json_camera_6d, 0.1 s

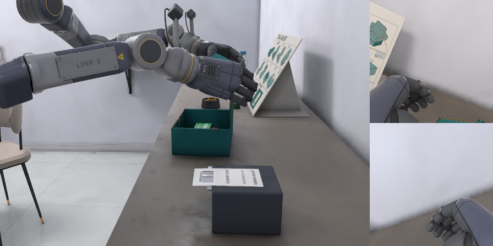R 107 -81 867, 37 25 89, 91 8 -40, 40, tips 15 20 124, 21 74 125, 4 74 125, -13 75 121, -28 77 109. L 134 -173 1213, 25 67 -70, -96 9 -26, 64, tips 15 -7 125, 21 -86 125, 4 -86 125, -12 -87 122, -28 -89 109. Base. Camera 342, -1 -97 -26
{"right": {"position": [0.107, -0.081, 0.867], "rotation": [0.175, -0.964, 0.200, 0.912, 0.083, -0.401], "gripper": 0.040, "thumb": [0.015, 0.020, 0.124], "index": [0.021, 0.074, 0.125], "middle": [0.004, 0.074, 0.125], "ring": [-0.013, 0.075, 0.121], "little": [-0.028, 0.077, 0.109]}, "left": {"position": [0.134, -0.173, 1.213], "rotation": [0.115, -0.738, -0.665, -0.961, 0.088, -0.263], "gripper": 0.064, "thumb": [0.015, -0.007, 0.125], "index": [0.021, -0.086, 0.125], "middle": [0.004, -0.086, 0.125], "ring": [-0.012, -0.087, 0.122], "little": [-0.028, -0.089, 0.109]}, "base": [0.000, 0.000, 0.000]}

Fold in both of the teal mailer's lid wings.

{"right": {"position": [0.112, -0.078, 0.875], "rotation": [0.180, -0.966, 0.188, 0.913, 0.092, -0.398], "gripper": 0.039, "thumb": [0.015, 0.019, 0.124], "index": [0.021, 0.075, 0.126], "middle": [0.004, 0.074, 0.125], "ring": [-0.013, 0.075, 0.121], "little": [-0.028, 0.077, 0.109]}, "left": {"position": [0.137, -0.167, 1.209], "rotation": [0.115, -0.738, -0.665, -0.961, 0.087, -0.263], "gripper": 0.064, "thumb": [0.014, -0.007, 0.125], "index": [0.021, -0.086, 0.125], "middle": [0.004, -0.086, 0.125], "ring": [-0.012, -0.087, 0.122], "little": [-0.028, -0.089, 0.109]}, "base": [0.000, 0.000, 0.000]}
